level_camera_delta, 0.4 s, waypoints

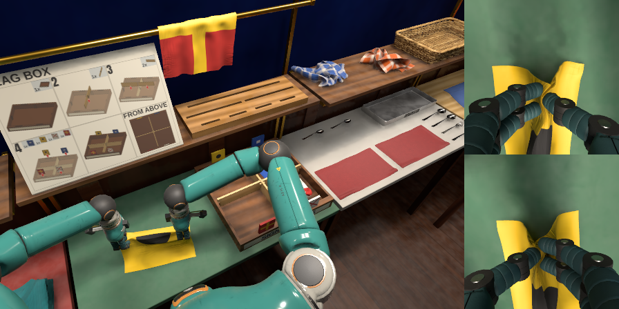R -152 920 525, -2 100 10, 18 10 -98, 0, tips 0 -10 145, 12 5 146, -12 5 147. L -350 920 489, -2 99 11, -18 -12 98, 0, tips 0 10 146, 12 -6 147, -12 -7 146. Base. Camera 1795, 1 71 70, 100 -2 0

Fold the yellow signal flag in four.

R506463464500500500500t500507497i500495498m500494497 L504462476500506500500t500492497i500507497m500506498 B500501500
